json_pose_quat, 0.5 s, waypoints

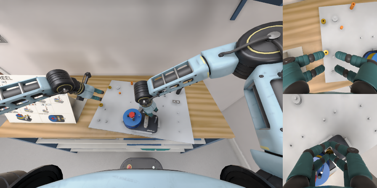R 390 -44 98, 18 -18 -97, -69 -72 0, 0, tips 19 -6 131, 19 7 131, -19 5 130, -19 -8 129. L 463 265 145, 42 -11 -90, -25 -97 0, 21, tips 19 18 109, 19 -18 109, -19 -19 109, -19 19 109. Base. Head 0 52. Camera 128 1 582, 62 0 -78, 0 -100 0
{"right": {"position": [0.390, -0.044, 0.098], "rotation": [0.049, 0.921, -0.368, 0.117], "gripper": 0.000, "thumb": [0.019, -0.006, 0.131], "index": [0.019, 0.007, 0.131], "middle": [-0.019, 0.005, 0.130], "ring": [-0.019, -0.008, 0.129]}, "left": {"position": [0.463, 0.265, 0.145], "rotation": [0.028, 0.967, -0.125, 0.218], "gripper": 0.021, "thumb": [0.019, 0.018, 0.109], "index": [0.019, -0.018, 0.109], "middle": [-0.019, -0.019, 0.109], "ring": [-0.019, 0.019, 0.109]}, "base": [0.000, 0.000, 0.000], "head": [0.001, 0.899]}

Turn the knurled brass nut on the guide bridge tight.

{"right": {"position": [0.374, -0.046, 0.094], "rotation": [0.114, 0.526, -0.840, 0.072], "thumb": [0.019, -0.003, 0.130], "index": [0.019, 0.003, 0.129], "middle": [-0.019, 0.001, 0.129], "ring": [-0.019, -0.006, 0.130]}, "left": {"position": [0.464, 0.266, 0.145], "rotation": [0.028, 0.968, -0.125, 0.218], "index": [0.019, -0.019, 0.109], "ring": [-0.019, 0.018, 0.109]}, "base": [0.000, 0.000, 0.001]}
